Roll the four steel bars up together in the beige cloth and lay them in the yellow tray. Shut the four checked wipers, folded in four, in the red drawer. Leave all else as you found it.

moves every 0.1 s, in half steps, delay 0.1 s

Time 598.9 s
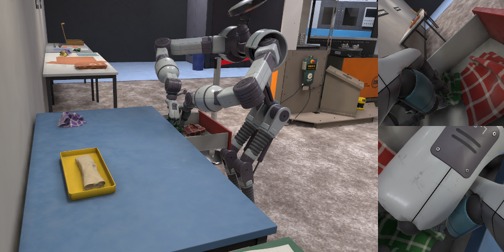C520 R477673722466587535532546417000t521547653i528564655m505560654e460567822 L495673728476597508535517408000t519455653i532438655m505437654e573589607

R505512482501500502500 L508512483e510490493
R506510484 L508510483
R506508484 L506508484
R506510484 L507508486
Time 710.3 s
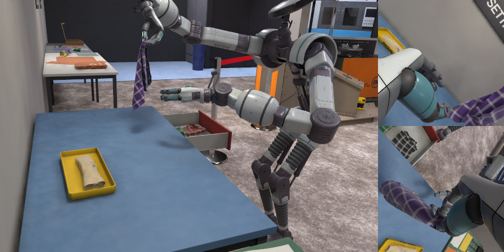C520 R451544641471568433585550514000t517550653i531560654m505562655e509534749 L480595613419514557557500582040t521472653i529412655m506411654e641611560

hold
hold
hold
hold
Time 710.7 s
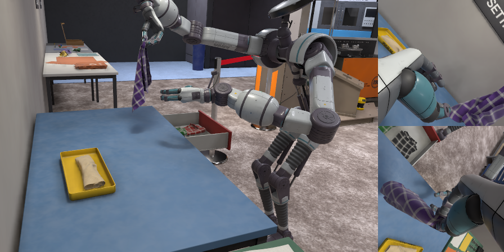C520 R451544641471568433585550514000t517550653i531560654m505562655e509534749 L480595613419514557557500582040t521472653i529412655m506411654e641611560

hold
hold
hold
hold
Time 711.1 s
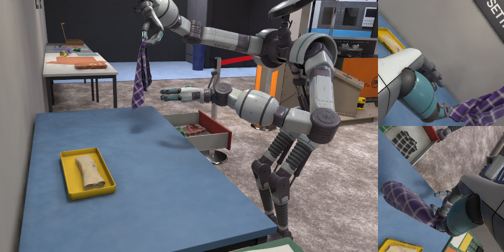C520 R451544641471568433585550514000t517550653i531560654m505562655e509534749 L480595613419514557557500582040t521472653i529412655m506411654e641611560

hold
hold
L488486517500510500500t500499500i500502500m500501500
L473472533500518500500t500496500i500506500m500504500
L467466538500520500500t500492500i500507500m500507500
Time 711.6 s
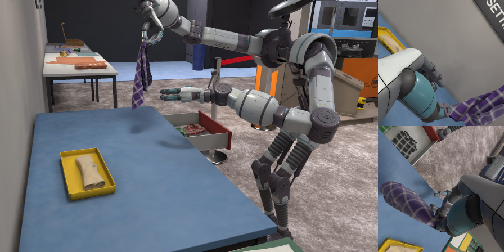C520 R452543641471568433585550514000t517550653i531560654m505562655e509534749 L477592617423514562562501578037t521471653i529415655m506413654e637608559

L468468540500522500500t500490500i500507500m500510500
L471466541500522500500t500496500i500506500m500505500
L470466539499520498500t500497500m500505500
L472474535499518498500t500498499i500504499m500501500e458448491
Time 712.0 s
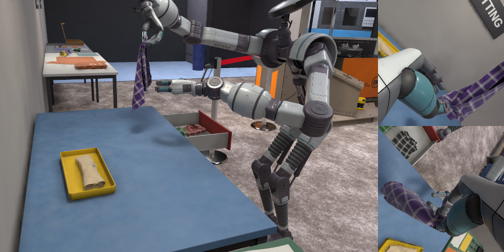C520 R451544641471568433585550514000t517550653i531560654m505562655e509534749 L470585626433514573574500568021t522463653i529423655m506421655e628599558

L476482534500514500500t501491498i500507498m500503499e463460497
L478496528t500499500i501500500m500501500
L481500525t500498499i500501499m500502499
L482506522t499503501i500496501m500500501
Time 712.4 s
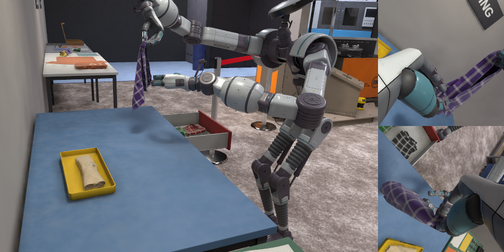C520 R451544641471568433585550514000t517550653i531560654m505562655e509534749 L466583632438514577578500563013t522459652i530426654m506423654e622595559

L482502522
L489502514
hold
hold
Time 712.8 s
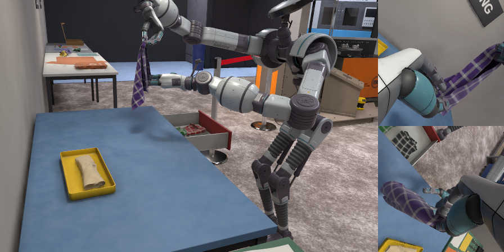C520 R451544641471568433585550514000t517550653i531560654m505562655e509534749 L463584635438514577578500563017t521461653i530423655m506423655e618597561

hold
hold
hold
hold
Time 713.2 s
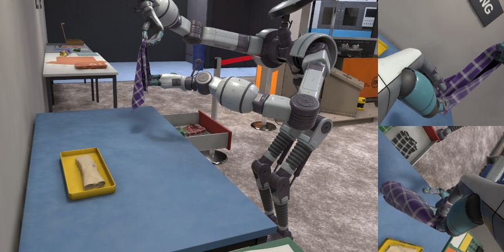C520 R451544641471568433585550514000t517550653i531560654m505562655e509534749 L463584635437514577578500563017t521461653i530423655m506423655e618597561

hold
hold
hold
L496500506
L490502511
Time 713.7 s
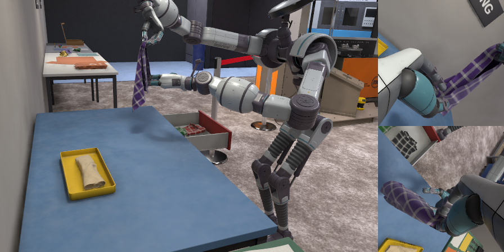C520 R451544641471568433585550514000t517550653i531560654m505562655e509534749 L463584636437514577578500563017t521461653i530423655m506423655e618597561

L489504514
L489504514
L489502514
L491502513
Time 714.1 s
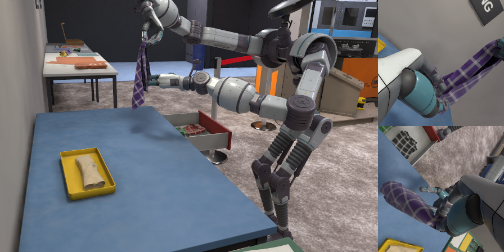C520 R451544641471568433585550514000t517550653i531560654m505562655e509534749 L460585639438514577578500563017t521461653i530423655m506423655e615599563

L491502513e487498506
L489502514e486498507
L489502514
L491506513
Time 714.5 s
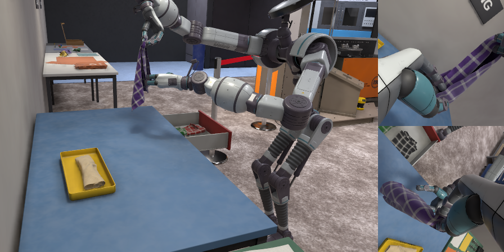C520 R451544641471568433585550514000t517550653i531560654m505562655e509534749 L458585642438514577578500563017t521461653i530423655m506423655e612599565

L491502513
L491502513
L489502514
L490502511
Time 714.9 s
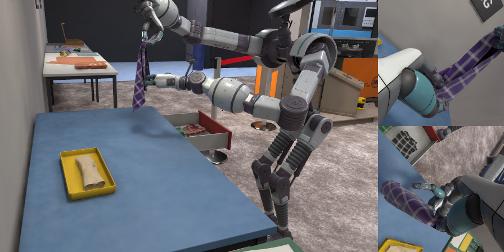C520 R451544641471568433585550514000t517550653i531560654m505562655e509534749 L456586645438514577578500563017t521461653i530423655m506423655e609601567

L494502507
hold
L500500500
hold
hold
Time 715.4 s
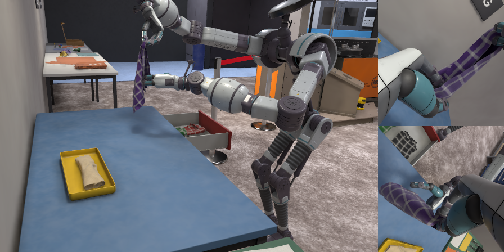C520 R451544641471568433585550514000t517550653i531560654m505562655e509534749 L455586645437514577578501563017t521461653i530423655m506423655e608601568

hold
hold
hold
hold
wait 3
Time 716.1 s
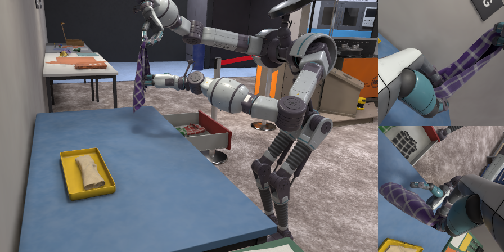C520 R451544641471568433585550514000t517550653i531560654m505562655e509534749 L455586645437514577578501563017t521461653i530423655m506423655e608601568

hold
hold
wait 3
Lt500496500i500504500m500505499
Lt500495500i500506500m500506499
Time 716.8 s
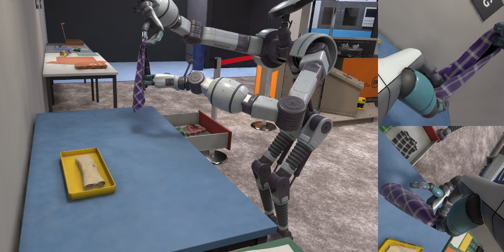C520 R451544641471568433585550514000t517550653i531560654m505562655e509534749 L455586645437514577578501563013t521459653i530425655m506426655e608601568

Lt500495500i500506500m500506500
Lt500496500i500506500m500505500
Lt500496500i500506500m500505500
Lt500496500i500507500m500505500
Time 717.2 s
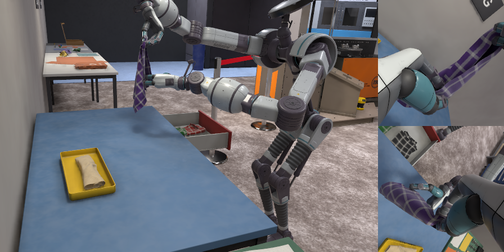C520 R451544641471568433585550514000t517550653i531560654m505562655e509534749 L455586645437514577578501563002t522454653i530432655m506432654e608601568

Lt500496500i500507499m500505500
Lt500496500i500506499m500505500
Lt500494500m500505500
Lt500493498i500507498m500502499
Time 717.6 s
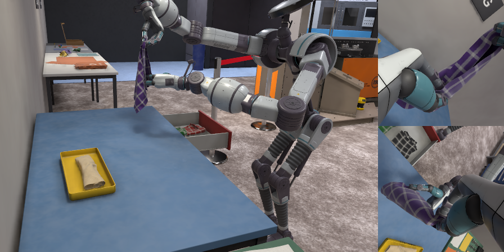C520 R451544641471568433585550514000t517550653i531560654m505562655e509534749 L455586645437514577578501563000t521453654i530435656m506438655e608601568

Lt502480493i499516494m501506497
Lt503469487i498524490m501510495
Lt504465485i498525489m501510495
hold
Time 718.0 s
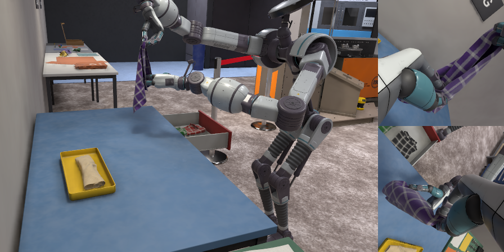C520 R451544641471568433585550514000t517550653i531560654m505562655e509534749 L455586645438514577578501563000t520452654i531438655m506440654e608601568

Lm501509495
hold
hold
hold
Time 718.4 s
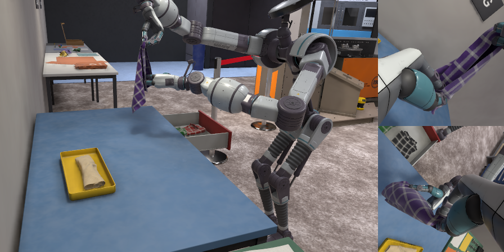C520 R451544641471568433585550514000t517550653i531560654m505562655e509534749 L455586645437514577578501563000t520451654i531437655m507440654e608601568

hold
hold
hold
hold
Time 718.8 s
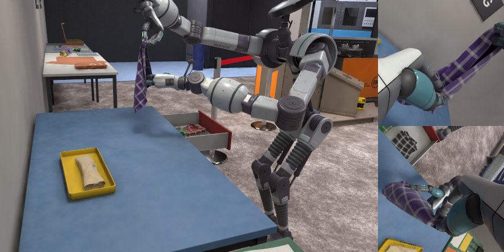C520 R451544641471568433585550514000t517550653i531560654m505562655e509534749 L455586645437514577578501563000t520451654i531437655m507440654e608601568

hold
hold
L502498499
L507496492
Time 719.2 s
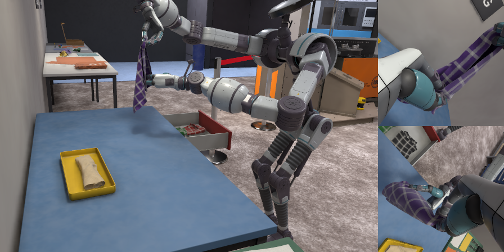C520 R451544641471568433585550514000t517550653i531560654m505562655e509534749 L455586645437514577578500563000t520451654i531437655m507440654e609601568

L515492484
L518490478
L518490478
L517490479
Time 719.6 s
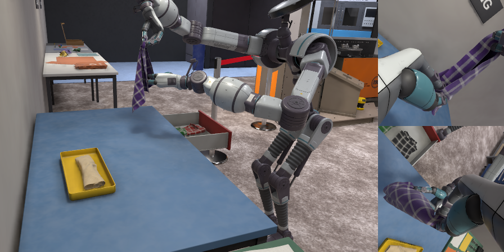C520 R451544641471568433585550514000t517550653i531560654m505562655e509534749 L459584641437514577577501563000t520451654i531437655m507440654e612599565

L517490479
L517490481e519478480
L517490481e519478480
L517490479
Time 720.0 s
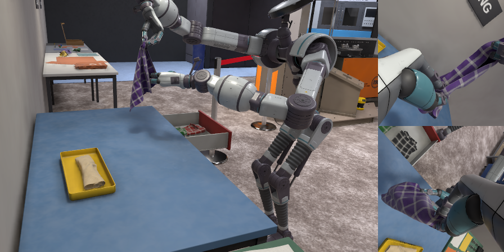C520 R451544641471568433585550514000t517550653i531560654m505562655e509534749 L463582637437514577577500563000t520451654i531437655m507440654e617596561

L516490482
L510492489
hold
hold
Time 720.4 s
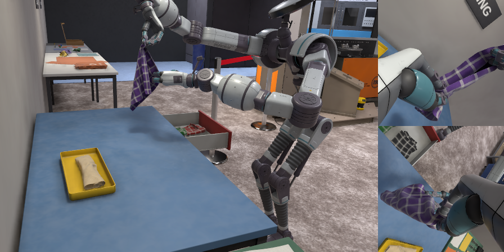C520 R452544641471568433585550514000t517550653i531560654m505562655e509534749 L465580635437514577578500563000t520451654i531437655m507440654e619594559

hold
hold
hold
hold
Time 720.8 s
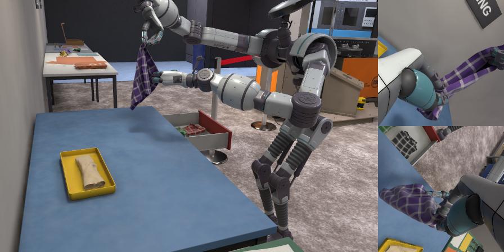C520 R451544641471568433585550514000t517550653i531560654m505562655e509534749 L465580635437514577578500563000t520451654i531437655m507440654e619594559

hold
hold
hold
hold
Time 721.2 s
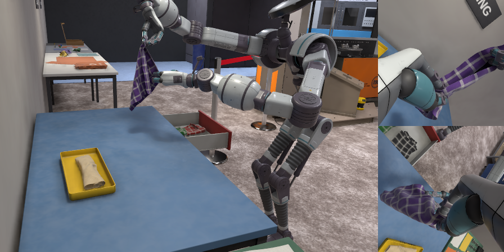C520 R451544641471568433585550514000t517550653i531560654m505562655e509534749 L465580635437514577578500563000t520451654i531437655m507440654e619594559

hold
hold
hold
hold
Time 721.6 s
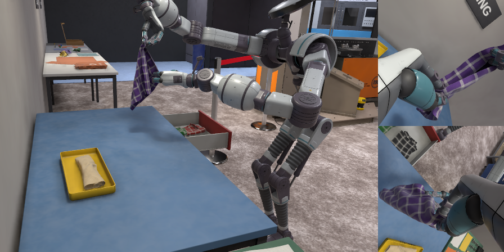C520 R451544641471568433585550514000t517550653i531560654m505562655e509534749 L465580635437514577578500563000t520451654i531437655m507440654e619594559

hold
hold
hold
hold
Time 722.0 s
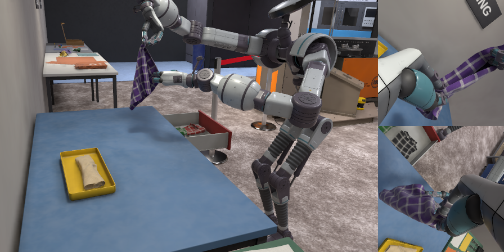C520 R451544641471568433585550514000t517550653i531560654m505562655e509534749 L465580635437514577578500563000t520451654i531437655m507440654e619594559

hold
hold
hold
hold
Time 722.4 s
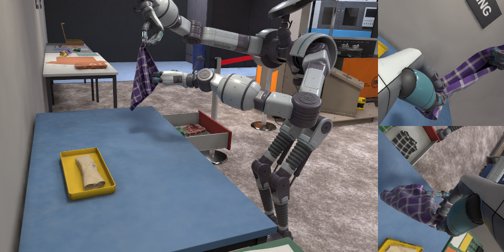C520 R451544641471568433585550514000t517550653i531560654m505562655e509534749 L465580635437514577578500563000t520451654i531437655m507440654e619594559

hold
hold
hold
hold
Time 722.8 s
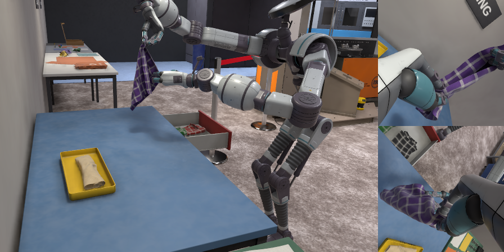C520 R451544641471568433585550514000t517550653i531560654m505562655e509534749 L465580635437514577578500563000t520451654i531437655m507440654e619594559

hold
hold
hold
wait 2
R500502500500512496500 L500500496497500499500
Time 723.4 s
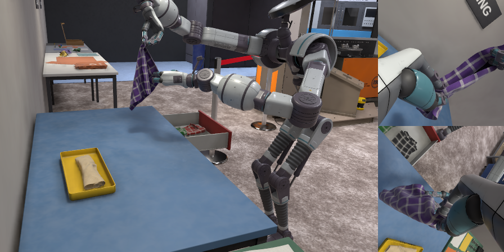C520 R451544641470568433586550513000t517550653i531560654m505562655e509534749 L465581635437514577578500563000t520451654i531437655m507440654e619594559

R502502499501526493500 L500498491496502495500
R503502501500532491500e499500525 L502496490494502496500
R503502501500532491500 L502496490494502496500
R501502502500532491500 L501498493494502496500
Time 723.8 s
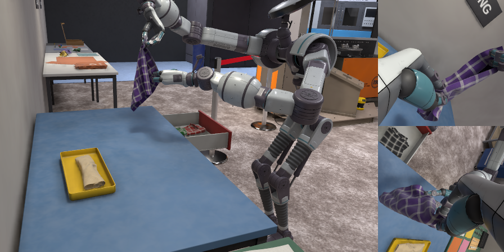C520 R451544642460571442589544492000t518550653i531560654m505562655e508534753 L465580632439519577578501562000t520451654i531437655m507440654e620589557

R501504502499532489500 L500494491494502496500
R500504500499532489500 L500500491494502496500
R500504500500532491500 L500496491494502496500
R502502499500530491500 L501496493494502496500
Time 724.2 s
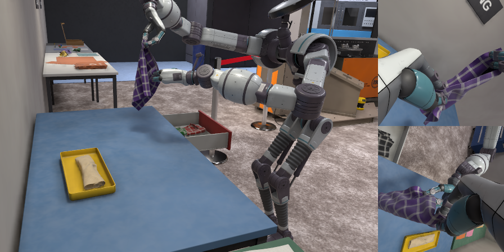C520 R451545642453574452588539473000t518550653i531560654m505562655e508535756 L465580631440523577579501561000t520451654i531437655m507440654e620583555

R503502501500530491500 L501494493494500496500
R500502500500532491500e501494511 L501496493494500496500
R500502500499532489500 L500496491494502496500
R500502500499532489500 L500496491494502496500
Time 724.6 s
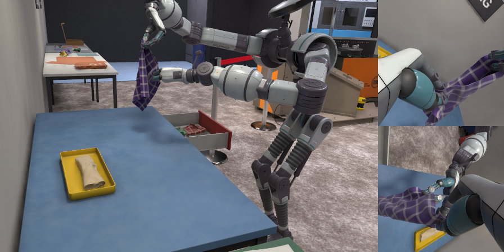C520 R451545643448578464582533453000t518550653i531560654m505562655e508534758 L465579629441528576580502561000t520451654i531437655m507440654e620577554

R500508500500532491500 L502500490493502494500
R499502498500530491500 L500498491494502496500
R499500498500532491500e502492510 L500494491494502496500
R499502498500532491500 L500496491494502496500e499472494
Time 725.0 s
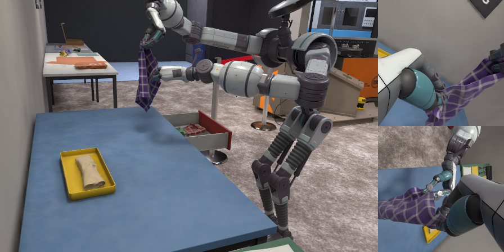C520 R451547643447582478570528434000t518550653i531560654m505562655e508534759 L466579627443533575580502559000t520451654i531437655m507440654e620572552

R500502500500532491500 L500496491492502497500e502468495
R500494500498530492500 L500488491492502497500e501466497
R498510501499532489500 L504506494493502494500e501478497
R497504499499532489500 L498496492494500496500
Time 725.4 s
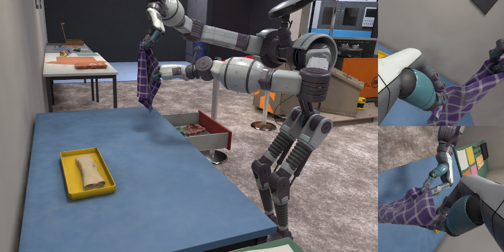C520 R451548644449585491554524419000t518550653i531560654m505562655e509531760 L466578625445538574581503558000t520451654i531437655m507440654e621566551

R497504499500532491500 L498496492494500496500
R498506501498532492500 L500498491494502496500
R498502501497532493500 L502496490494502496500
R499506503494530492500 L501496493491502495500e499464498
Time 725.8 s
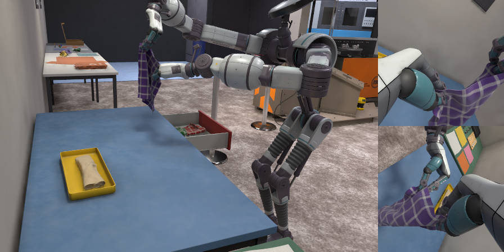C520 R450549644454589502534520408000t518550653i531560654m505562655e509530760 L466578623447543573582504557000t520451654i531438655m507440654e621561551

R498510505492530493500 L499496494488504494500
R497512508490530494500 L499494494487504495500
R499512507490530494500 L500496491487502495500
R498512505490532494500 L500496491488502494500
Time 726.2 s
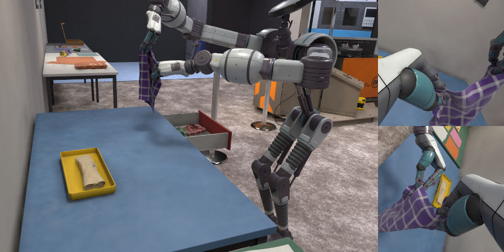C520 R450551645460591507513513402000t518550653i531560654m505562655e509531764 L466577621450551570583506555000t520451654i531438655m507440654e620554551

R500510504490532494500e500500520 L501494493489504496500
R500510504490530494500e502500523 L501496493489504496500
R499510507490530494500e502500519 L501496493488504494500e496472502
R497510508490532494500e501498515 L499494494487502495500
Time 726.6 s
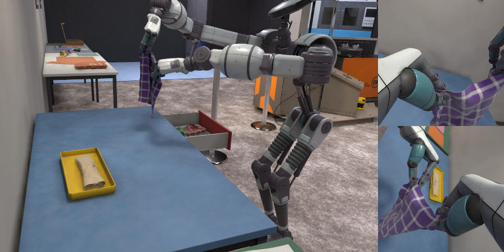C520 R450554647467594509490506401000t518551653i531560654m505562655e509531768 L467577619454558567585507553000t520451654i531438655m507440654e620549551

R498508505490532494500 L497492495487502495500
R499514507490530494500 L499500494488504494500
R498512505490530494500 L498496492489504496500
R498510505490532494500 L500496491488502494500
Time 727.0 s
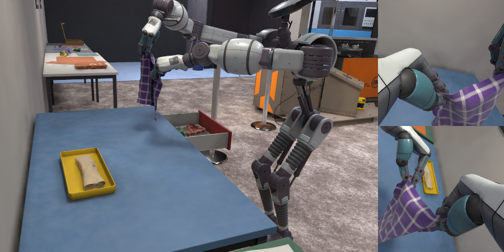C520 R450556648474596510467501405000t518551653i531560654m505562655e509532771 L467576618457565563586509550000t520451654i531438655m507440654e619544552

R499512507490532494500 L501496493488502494500e495476504
R499512507490530494500 L499494494488504497500
R499512507490530494500 L499496494487504495500
R499512507490532494500e501496506 L500498491488502494500
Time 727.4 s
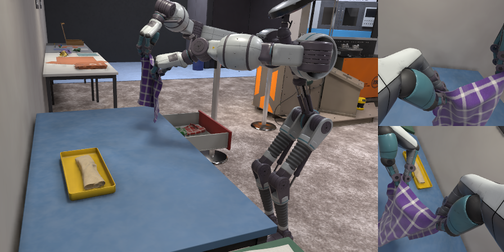C520 R450559650481598508446496416000t518551653i531560654m505562655e509532773 L467576616461572558588510547000t520451654i531438655m507439654e618540553

R497512508490532494500 L498494492488502494500
R502516508491530495500 L499496494484504494500
R504522509489530496500 L499494494479504492500
R503526512488532499500 L499494494473502491500
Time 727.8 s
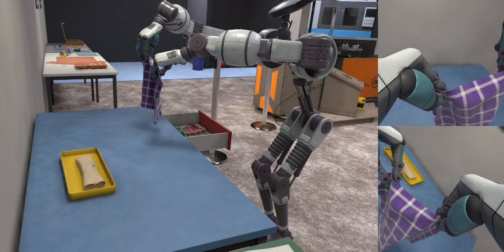C520 R451562651487599505428493431000t518551653i531560654m505562655e509533775 L467575614466580550589511544000t520451654i531438655m507439654e616536554

R505530511488532499500 L499494494471502490500e480462514
R507534510488530499500 L499494494469504490500
R506530508489528501500 L498492496472504491500
R503520507494518501500 L498498496481502493500
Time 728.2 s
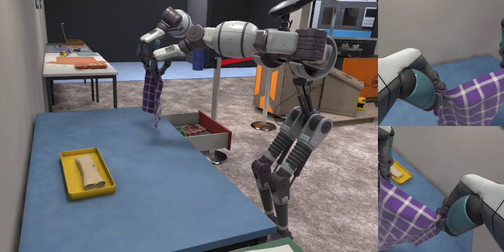C520 R452570653487599498413488452000t518551653i531560654m505562655e509536778 L467574612474591531591513539000t520451654i531438655m507439654e612529557

L499498498
hold
R501500497500500500500
hold
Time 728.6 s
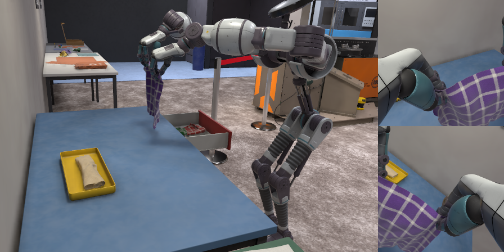C520 R452570653487599498413488453000t518551653i531560654m505562655e509537779 L467574611474592530591513538000t520451654i531438655m507439654e611528558

hold
hold
L499500503
L499500503
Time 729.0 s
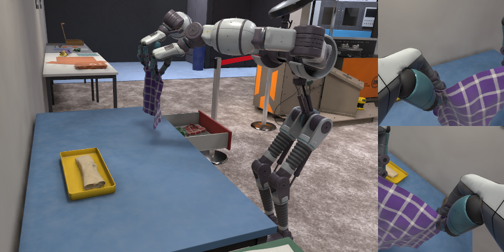C520 R452570653487599498413488453000t518551653i531560654m505562655e509537779 L467574611474592530591513538000t520451654i531438655m507439654e611528558

hold
hold
R504514505496514500500e500500504 L499498498487502495500e491480509
R506524508491524500500e500506504 L498496496476502491500
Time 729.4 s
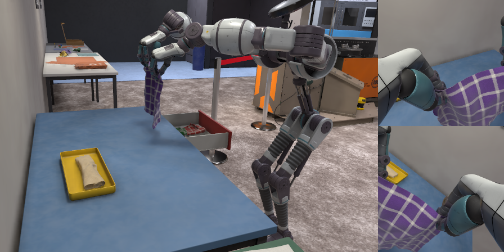C520 R452571654487599497411487456000t518551653i531560654m505562655e509537779 L467574611475593527592513537000t520451654i531438655m507439654e610527559

R503520507493518499500e500506504 L499494498481502493500
R500506504e500506504
Re499502498
hold
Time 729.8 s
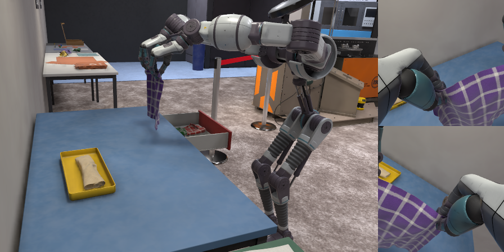C520 R453574655488599495408487464000t518551653i531560654m505562655e509538780 L467573611479596519593514535000t520451654i531438655m507439654e608524560

hold
hold
R501502502 L499502503
R501502502
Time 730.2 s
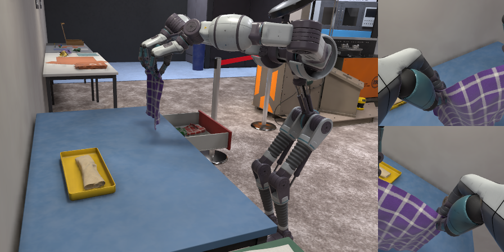C520 R453573655487599495408487464000t518551653i531560654m505562655e509538779 L467573610479596519592514535000t520451654i531438655m507439654e608524560

L500502500
L502502499
hold
hold
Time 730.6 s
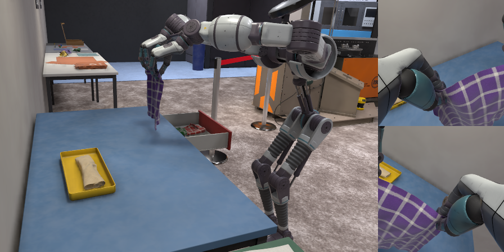C520 R453574655487599495408487464000t518551653i531560654m505562655e509538780 L467574610479596519593514535000t520451654i531438655m507439654e608524560

hold
hold
hold
hold
